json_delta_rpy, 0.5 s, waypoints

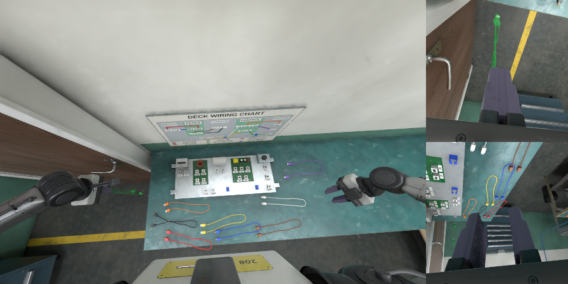R 193 -484 337, -21 45 -87, -90 -43 0, 28. L 267 423 354, 0 0 -100, -100 -1 0, 0. Base. Head -4 69. Camera 216 -4 947, 36 -2 -93, -6 -100 0

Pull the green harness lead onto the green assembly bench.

{"right": {"position": {"x": -0.1, "y": 0.0, "z": 7.2}}, "left": {"position": {"x": -0.1, "y": -0.2, "z": 6.5}}, "base": {"forward": 0.0, "left": -0.1, "turn_left": 0.0}}
